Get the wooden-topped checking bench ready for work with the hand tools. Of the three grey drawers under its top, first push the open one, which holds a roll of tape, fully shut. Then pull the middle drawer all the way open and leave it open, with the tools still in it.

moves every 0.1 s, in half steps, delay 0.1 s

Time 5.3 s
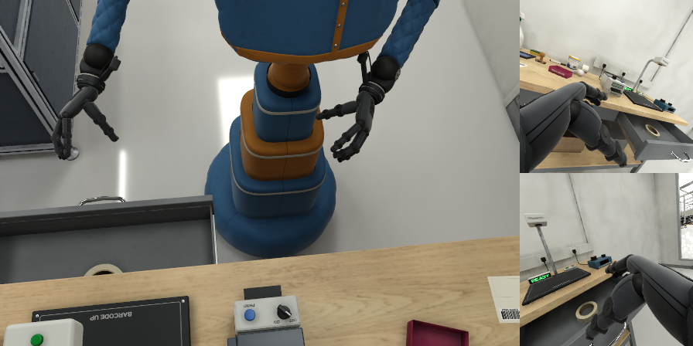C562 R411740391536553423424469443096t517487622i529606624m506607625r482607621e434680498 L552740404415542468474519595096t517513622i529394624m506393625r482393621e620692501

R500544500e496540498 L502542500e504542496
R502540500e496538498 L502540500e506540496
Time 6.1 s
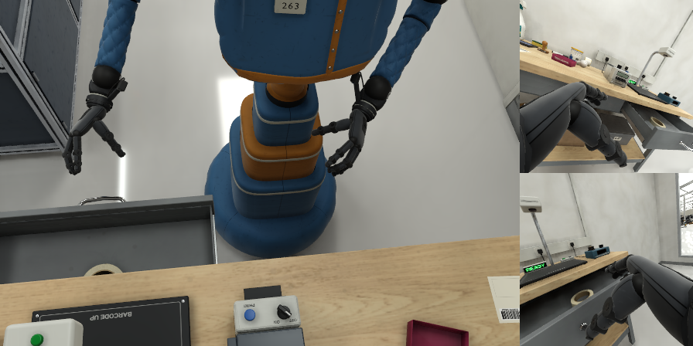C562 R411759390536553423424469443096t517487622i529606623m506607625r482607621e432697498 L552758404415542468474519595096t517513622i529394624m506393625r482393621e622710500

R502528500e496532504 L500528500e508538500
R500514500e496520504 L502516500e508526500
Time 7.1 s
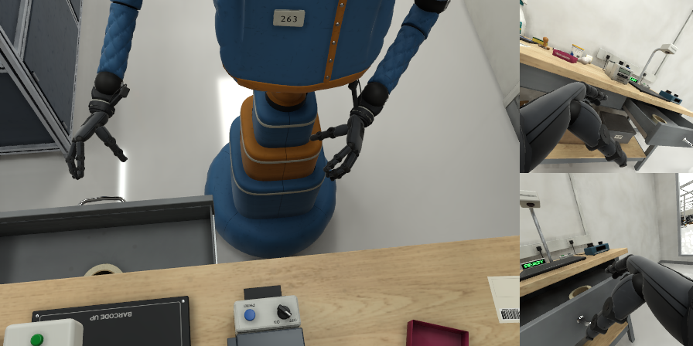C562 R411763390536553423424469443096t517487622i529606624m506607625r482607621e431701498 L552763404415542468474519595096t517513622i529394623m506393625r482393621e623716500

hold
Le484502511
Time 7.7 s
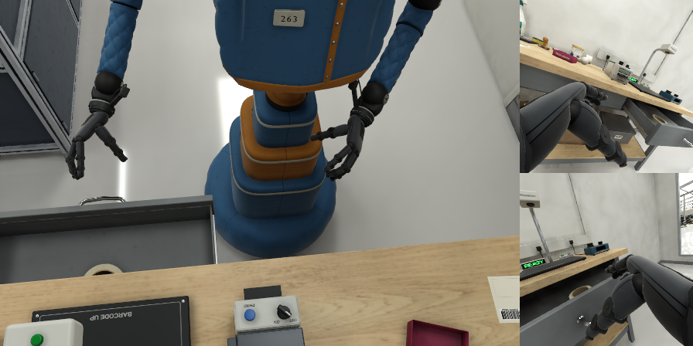C562 R411763390536553423424469443096t517487622i529606623m506607625r482607621e431701498 L552763404415542468474519595096t517513622i529394623m506393625r482393621e619716502

R502500502502498502500 L504502494504496504500t500493502i499507501m500507500r501507500
R502504504502498506500 L506506486508492510500t500489501i499511501m500512500r501512500
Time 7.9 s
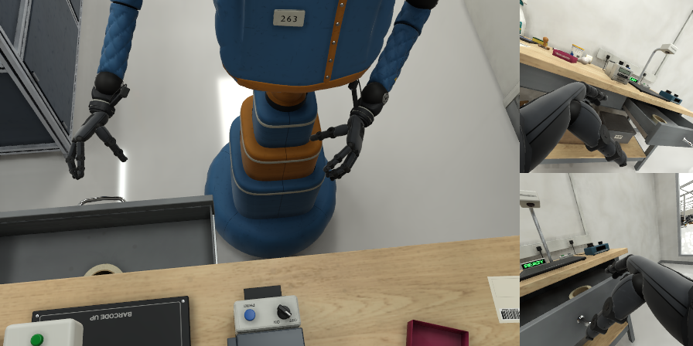C562 R411763391536554424424469442096t517487622i529606624m506607625r482607621e430701498 L552763403415541467472518594096t517510623i529397624m506396625r482396621e617716503

R502506504504496508500 L511510476513488518500t500486501i499514500m500512500r501512500
R502508506506494510500 L513512468517484521500t500488500i499512500m500512500r501512500
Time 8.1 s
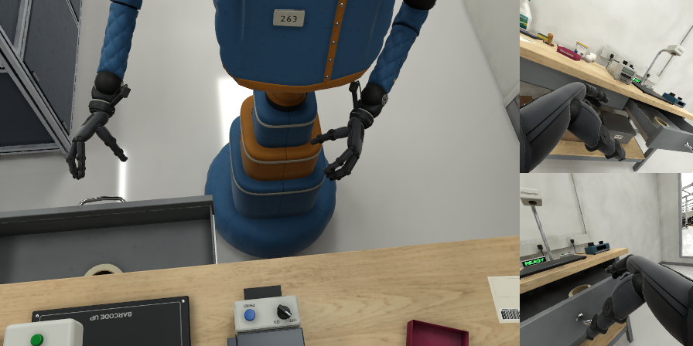C562 R411764391535556425426468441096t517487622i529606623m506607625r482607621e430701498 L553764401414537465467511594079t517501624i528406625m506404625r483405621e616717502

R500512508506492512500 L515514466521482523500t500488500i499512500m500512500r501512500
R500516508508492514500 L515516466521482523500t500487500i499513500m500512500r501512500
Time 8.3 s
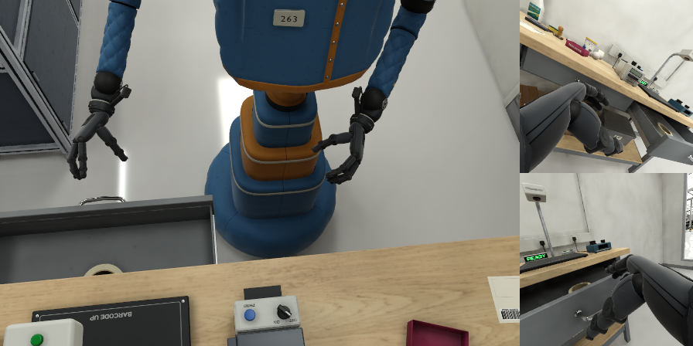C562 R411766392535559428429466438096t517487622i529606623m506607625r482607621e429700498 L555766397413532462460501592065t517494624i527414625m506412625r484412621e614719500

R500514508509492516500 L515514466521482523500t500487500i499512500m500512500r501512500
R502514508509490516500 L513516466521480523500t500489500i499510500m500512500r501512500
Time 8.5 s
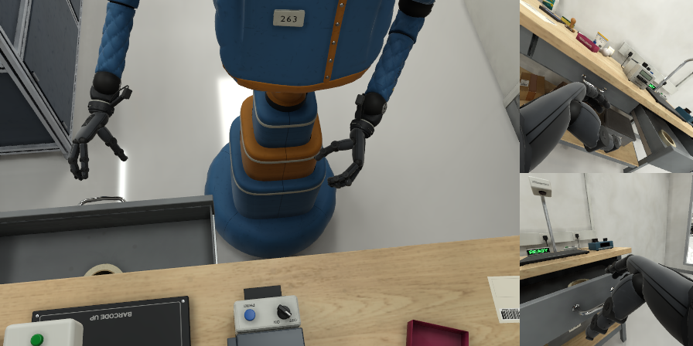C562 R411768393533564431433464435096t517487622i529606623m506607625r482607621e429700498 L556767393413527459455490589049t517486624i526422625m506419625r484420621e613720497

R502516510508490514500 L513514466521480523500t500492500i500505500m500505500r500505500
R502516508508492514500 L515514468521482523500t500498500i500503500m500505500r500504500
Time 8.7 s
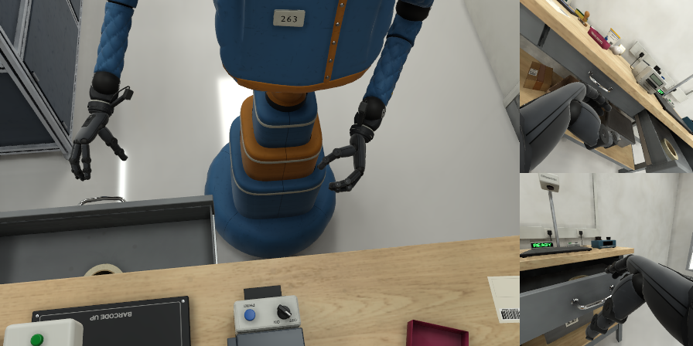C562 R411770394533568434438463431096t517487622i529606623m506607625r482607621e427699497 L558769389414523454450479584038t517480624i526427625m506426625r485426621e611721495

R502516508511492516500 L515514466521482525500t500498500r500502500
R502516508511490516500 L515516466521482525500t500497499i500504499
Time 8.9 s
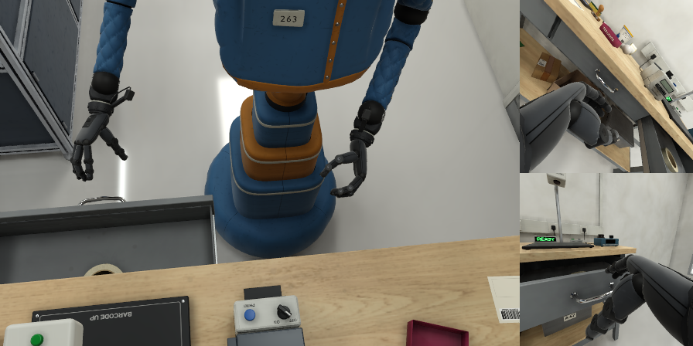C562 R411772395530572438442462428096t517487622i529606623m506607625r482607621e427699497 L559770385415518450447467578035t517480624i526428625m506427625r485427621e610722493

R502516508509490516500 L515514466521480523500t500499500i500501500
R502516506509492516500 L513514466521480523500
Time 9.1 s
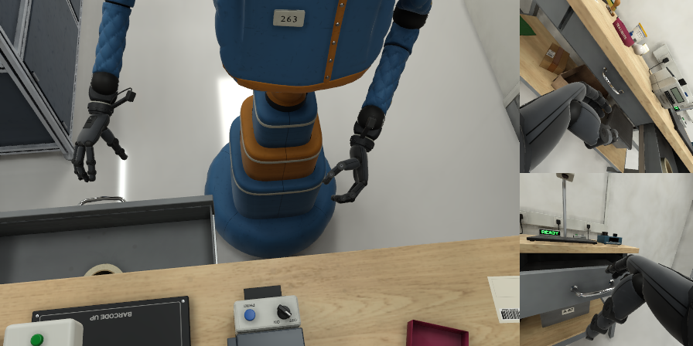C562 R411775396528576441448461424096t517487622i529606623m506607625r482607621e426699497 L561772381418514445445456571032t517478623i526430624m506428625r485428621e609723490

R502516506509492516500 L513514466521482523500
R502516506508490514500 L513514468521482523500i500499500
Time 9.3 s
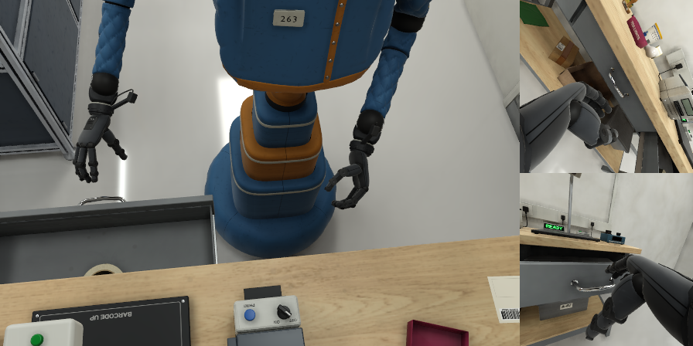C562 R411777397525579445452460422096t517487622i529606623m506607625r482607621e426699496 L562774377421511440445446563034t517479624i526429625m506428625r485428621e607724487

R502516506508490514500 L513514466521482523500
R502516506509492516500 L513514466521482523500
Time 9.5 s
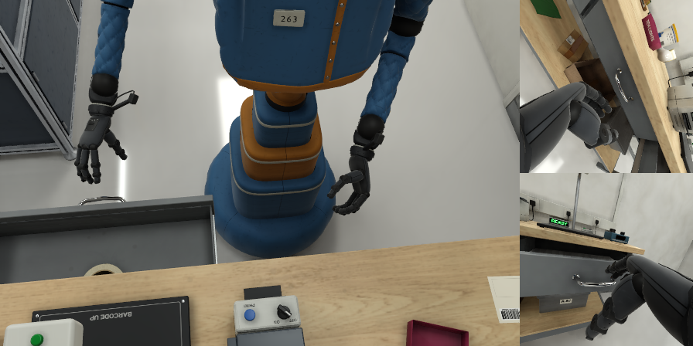C562 R411779397523582448458461419096t517487622i529606623m506607625r482607621e425699495 L564775373424509436446436555034t517479624i526428625m506428625r485428621e606725484

R502516506509492516500 L513512466521482523500
R504516506511490516500 L513514468521482523500e491506470
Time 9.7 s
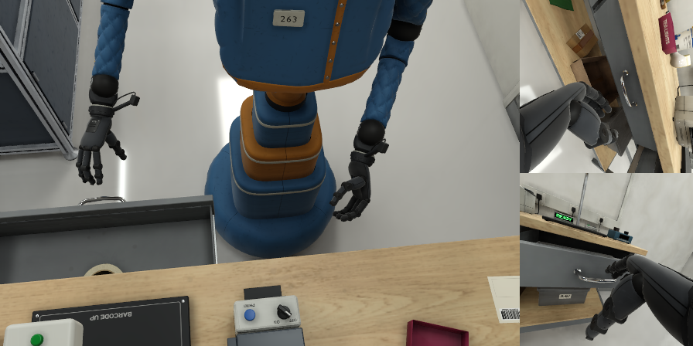C562 R411781398520585451462461416096t517487622i529606623m506607625r482607621e425699495 L565777369428507431449427546034t517479624i526428625m506428625r485428621e605726481

R504518504511490516500 L513514468521480523500e493506468
R504518504508490514500 L513512466521480523500e489504468
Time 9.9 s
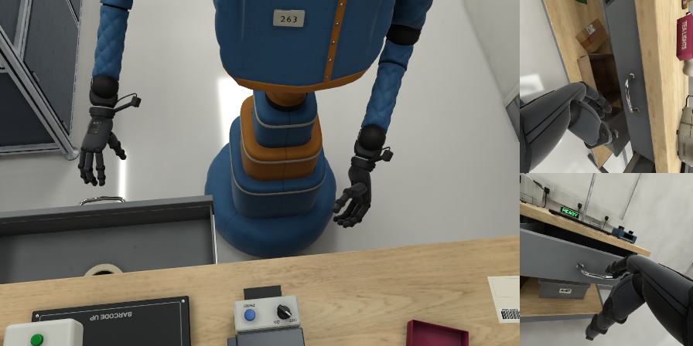C562 R411784398516588456468462413096t517487622i529606623m506607625r482607621e424699494 L567779365432507427453419536034t517479624i526428625m506428625r485428621e604726478

R502516504508492514500 L513510466521482523500e487504466
R502516502509492516500 L513512468521482523500
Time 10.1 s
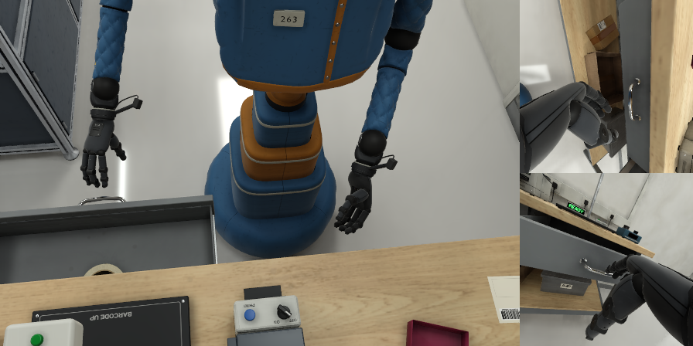C562 R411786399513590459473463411096t517487622i529606623m506607625r482607621e424700493 L568780361437506422459413526034t517479624i526428625m506428625r485428621e603727474

R504518502509490516500 L513514466521482523500
R504518502509490516500 L513512466521482525500
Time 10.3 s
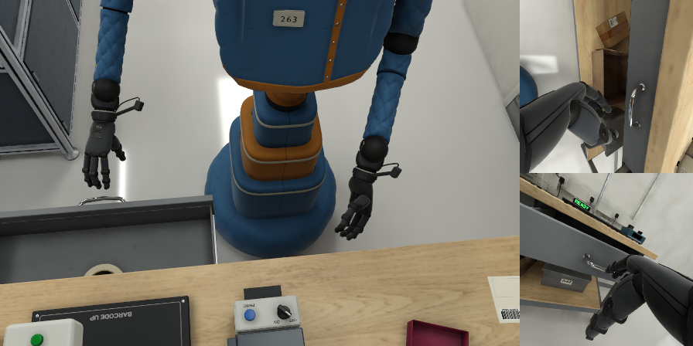C562 R411788399509592462479465409096t517487622i529606623m506607625r482607621e424700493 L569782357442507419466408517034t517479624i526428625m506428625r485428621e601727470

R504518502509492516500 L513512466521482525500
R504516500508492514500 L513512466521482523500
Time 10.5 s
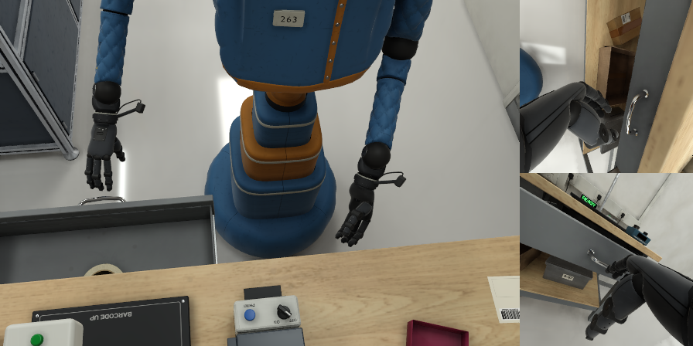C562 R411790399504594466484467407096t517487622i529606623m506607625r482607621e425701492 L571783353447508415474404507034t517479624i526428625m506428625r485428621e600727465

R504514500506492512500 L511510466521482523500
R502510500506494510500 L511508468521482521500
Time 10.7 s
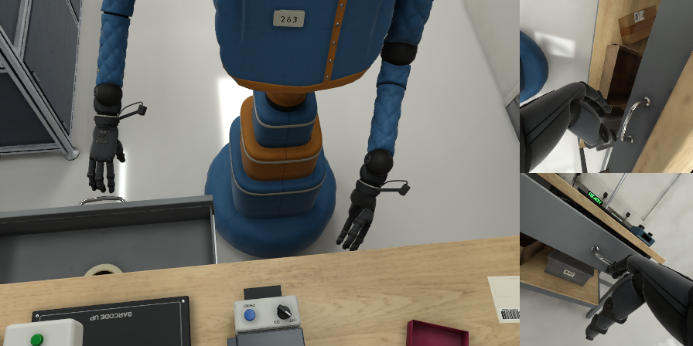C562 R411792399501595468488468406096t517487622i529606623m506607625r482607621e424702491 L572785348452510413483401498034t517479624i526428625m506428625r485428621e599727461

R502508500504496508500 L509506474517486517500
R502504498502496506500 L509504482512490514500
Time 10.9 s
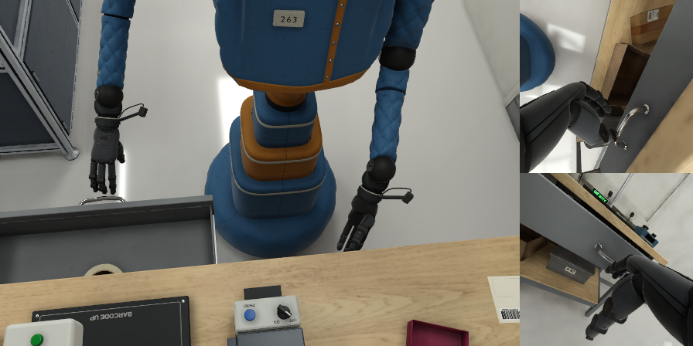C562 R411794399499595470491470405096t517487622i529606623m506607625r482607621e424702490 L573786345457513411490401491034t517479624i526428625m506428625r485428621e597726457

R504502502502498504500 L506502490506494508500
R502498502 L502498498502498502500
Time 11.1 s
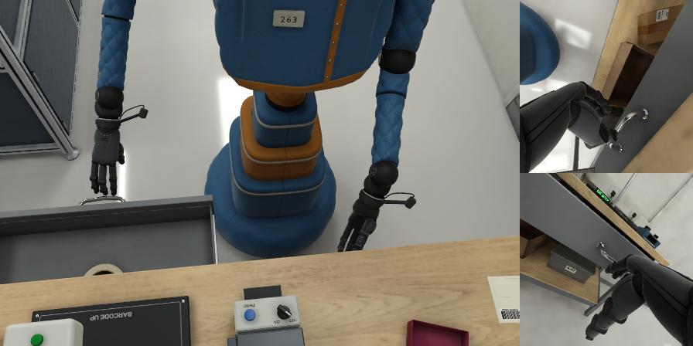C562 R412794399497596471492471405096t517487622i529606623m506607625r482607621e425703490 L574787344458514410494401487034t517479624i526428625m506428625r485428621e597726455

hold
L502498502
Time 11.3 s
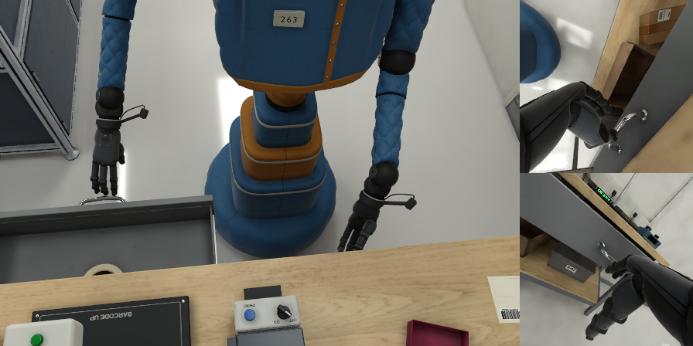C562 R412794399497596471492471405096t517487622i529606623m506607625r482607621e425703490 L574786344458514410494401487034t517479624i526428625m506428625r485428621e597726455

hold
hold
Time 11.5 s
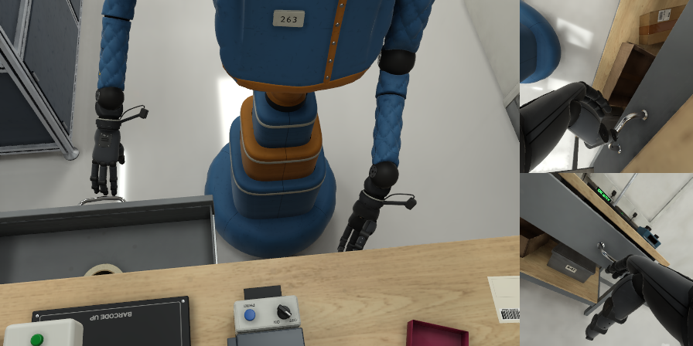C562 R412794399497596471492471405096t517487622i529606623m506607625r482607621e425703490 L574787344458514410494401487034t517479624i526428625m506428625r485428621e597726455

hold
L502496502
R502496504 L502494504
hold
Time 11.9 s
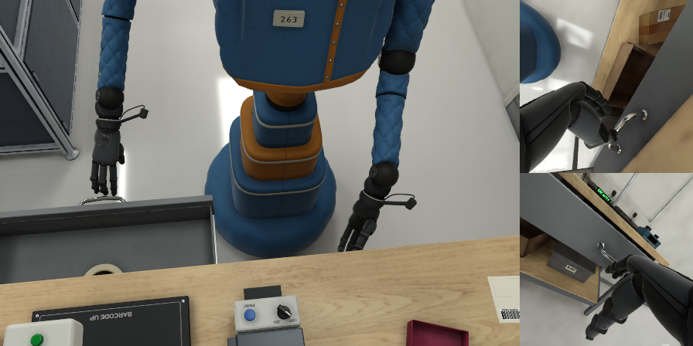C562 R412794399497596471492471405096t517487622i529606623m506607625r482607621e425703490 L574786344458514410494401487034t517479624i526428625m506428625r485428621e597726455

hold
R502496502
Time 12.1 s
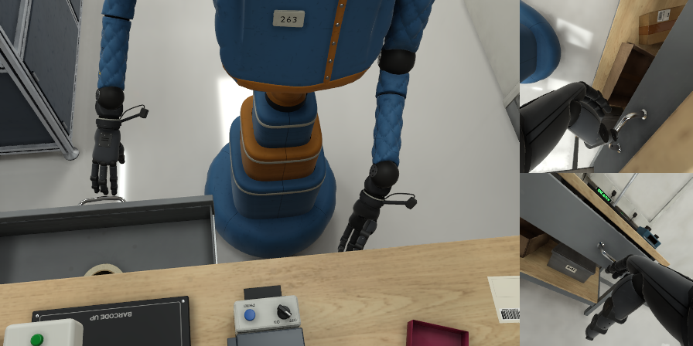C562 R412794399497596471492471405096t517487622i529606623m506607625r482607621e425702490 L574786344458514410494401487034t517479624i526428625m506428625r485428621e597726455

hold
R502498496
R501498482
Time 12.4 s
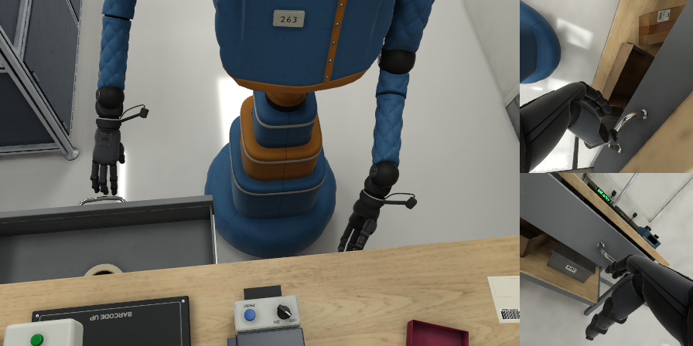C562 R412794399497596471492471405096t517487622i529606623m506607625r482607621e425703490 L574786344458514410494401487034t517479624i526428625m506428625r485428621e597726455

R503500468498500500500
R505500454496500500500
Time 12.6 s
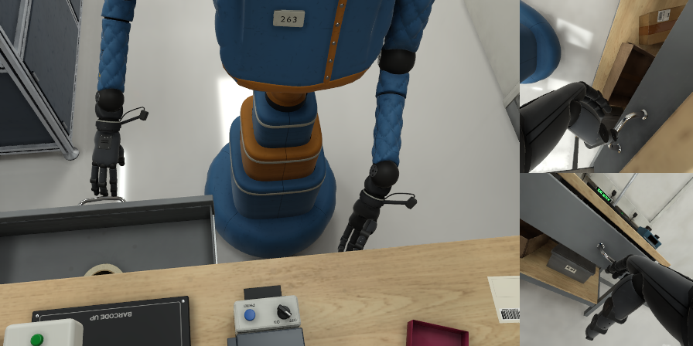C562 R412794395497596471492470405096t517487622i529606623m506606625r482607621e424704487 L574786344458514410494401487034t517479624i526428625m506428625r485428621e597726455

R508500440496500500500
R511496418494500500500m500506499
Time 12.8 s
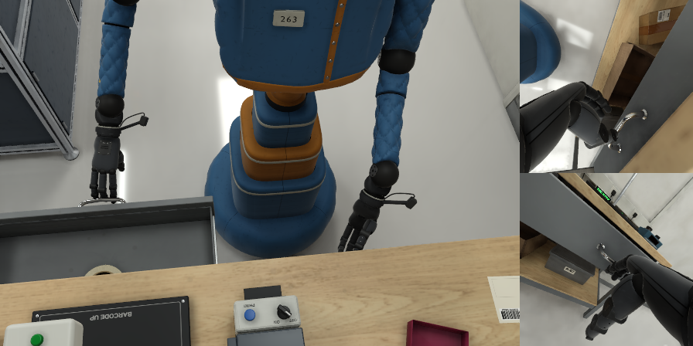C562 R412795390497595469491469405096t517487622i529606623m506601626r482607621e425706483 L574786344458514410494401487034t517479624i526428625m506428625r485428621e597726455

R513496408m500508498
R513496404496498500500m500508498
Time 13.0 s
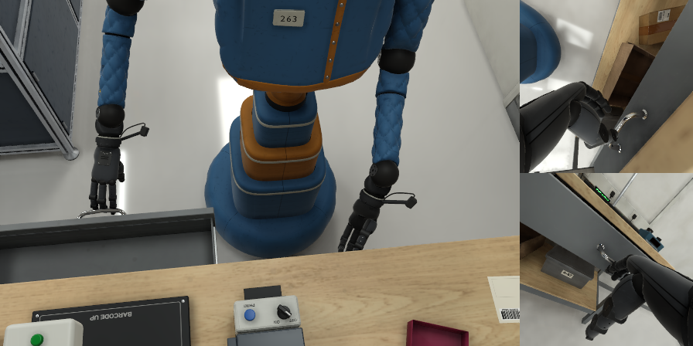C562 R414796380497595468491468406096t517487622i529606623m506603626r482607621e425709477 L574786344458514410494401487034t517479624i526428625m506428625r485428621e597726455

R513496404494498500500m500508498
R513496406494500502500m500508498
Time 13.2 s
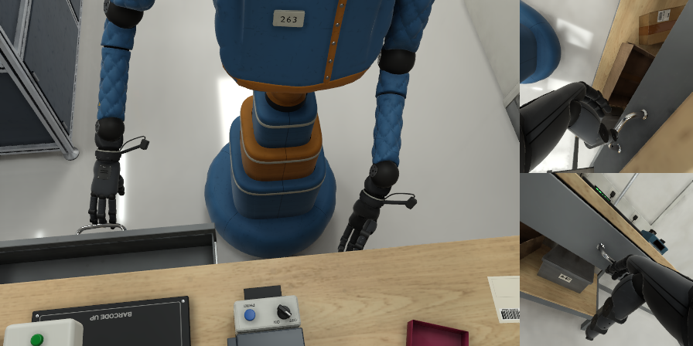C562 R415796370498594466492466406096t517487622i529606623m506604625r482607621e425712468 L574786344458514410494401487034t517479624i526428625m506428625r485428621e597726455

R513494406494500502500m500508498
R513494406494498500500m500508498
